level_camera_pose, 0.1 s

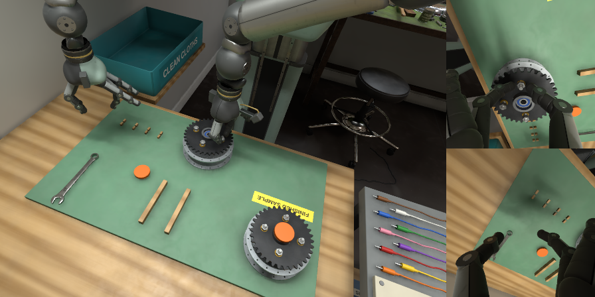R -293 481 534, 0 100 0, 94 0 35, 58, tips 0 -39 145, 23 103 129, 0 37 146, -23 101 131. L 52 522 494, 0 100 0, -57 0 -82, 17, tips 0 18 145, 23 -100 131, 0 -17 146, -23 -99 132. Base. Camera 626, 8 76 65, 99 -10 0
R427620384500600500594500535058t500500500i500500500m500500500r500500500 L513631374500600500443500418017t500500500i500500500m500500500r500500500 B500500500

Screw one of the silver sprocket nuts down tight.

R427620383500600501594500535058r500502498 L513632374500600500473500404013t500499500i500497499m500501500r500497497
